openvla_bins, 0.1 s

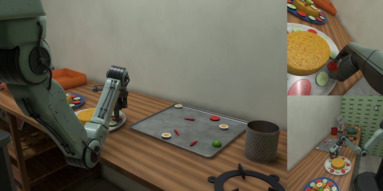R -123 96 1329, 4 94 33, -5 -32 94, 22, tips 20 28 149, 20 84 150, 8 53 82, -13 49 73. Base. Camera 547, -4 -94 -33

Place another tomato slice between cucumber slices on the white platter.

128 127 128 128 128 128 39 128 127 128 128 129 128 128 128 128 128 128 128 128 128 128
